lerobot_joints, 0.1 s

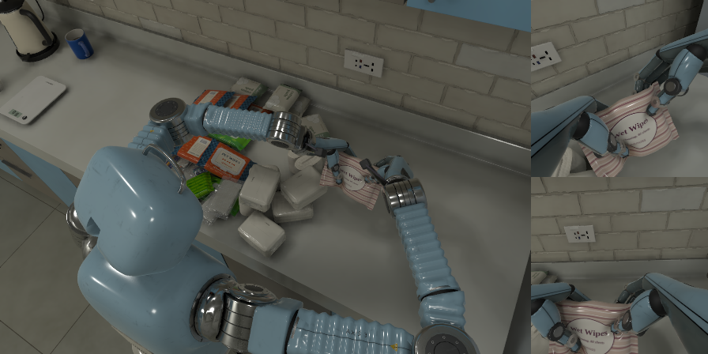R joints 39 92 -33 117 85 -45 71, 521 -239 174, -11 64 -76, 95 -15 -27, 3, tips 16 80 125, 24 101 127, 6 99 128, -11 95 122, -28 98 106. L joints 85 29 -65 96 64 -69 83, 510 -165 139, -40 -32 -86, -91 26 33, 4, tips 16 -79 126, 25 -99 127, 6 -100 127, -11 -97 122, -28 -98 106. Torso joints 425. Camera -71 -398 1048, 44 37 -82, 50 -86 -11
{"right_j1.pos": 39.4, "right_j2.pos": 92.0, "right_j3.pos": -32.5, "right_j4.pos": 116.6, "right_j5.pos": 84.6, "right_j6.pos": -44.7, "right_j7.pos": 71.3, "right_grip.pos": 3, "right_thumb_x.pos": 16.0, "right_thumb_y.pos": 80.3, "right_thumb_z.pos": 124.7, "right_index_x.pos": 24.3, "right_index_y.pos": 101.3, "right_index_z.pos": 126.8, "right_middle_x.pos": 6.0, "right_middle_y.pos": 99.1, "right_middle_z.pos": 128.3, "right_ring_x.pos": -11.1, "right_ring_y.pos": 95.5, "right_ring_z.pos": 122.4, "right_little_x.pos": -27.5, "right_little_y.pos": 98.2, "right_little_z.pos": 106.2, "left_j1.pos": 84.5, "left_j2.pos": 29.3, "left_j3.pos": -64.7, "left_j4.pos": 95.6, "left_j5.pos": 63.7, "left_j6.pos": -68.8, "left_j7.pos": 82.9, "left_grip.pos": 4, "left_thumb_x.pos": 16.4, "left_thumb_y.pos": -78.6, "left_thumb_z.pos": 125.8, "left_index_x.pos": 25.2, "left_index_y.pos": -99.0, "left_index_z.pos": 126.8, "left_middle_x.pos": 6.3, "left_middle_y.pos": -100.0, "left_middle_z.pos": 127.2, "left_ring_x.pos": -11.2, "left_ring_y.pos": -96.6, "left_ring_z.pos": 121.8, "left_little_x.pos": -28.0, "left_little_y.pos": -97.7, "left_little_z.pos": 105.8, "t1.pos": 425.0}

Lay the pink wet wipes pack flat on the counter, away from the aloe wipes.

{"right_j1.pos": 30.8, "right_j2.pos": 97.8, "right_j3.pos": -31.0, "right_j4.pos": 113.4, "right_j5.pos": 95.6, "right_j6.pos": -36.9, "right_j7.pos": 58.6, "right_grip.pos": 0, "right_thumb_x.pos": 17.2, "right_thumb_y.pos": 90.4, "right_thumb_z.pos": 120.3, "right_index_x.pos": 23.5, "right_index_y.pos": 94.3, "right_index_z.pos": 125.1, "right_middle_x.pos": 5.8, "right_middle_y.pos": 91.2, "right_middle_z.pos": 125.3, "right_ring_x.pos": -11.1, "right_ring_y.pos": 96.0, "right_ring_z.pos": 122.0, "right_little_x.pos": -28.0, "right_little_y.pos": 98.8, "right_little_z.pos": 106.6, "left_j1.pos": 85.8, "left_j2.pos": 22.1, "left_j3.pos": -66.8, "left_j4.pos": 91.4, "left_j5.pos": 60.6, "left_j6.pos": -69.4, "left_j7.pos": 86.8, "left_grip.pos": 0, "left_thumb_x.pos": 17.6, "left_thumb_y.pos": -91.2, "left_thumb_z.pos": 120.3, "left_index_x.pos": 23.7, "left_index_y.pos": -91.0, "left_index_z.pos": 124.2, "left_middle_x.pos": 5.7, "left_middle_y.pos": -94.3, "left_middle_z.pos": 125.5, "left_ring_x.pos": -11.7, "left_ring_y.pos": -95.7, "left_ring_z.pos": 122.0, "left_little_x.pos": -27.9, "left_little_y.pos": -98.4, "left_little_z.pos": 105.8, "t1.pos": 424.9}
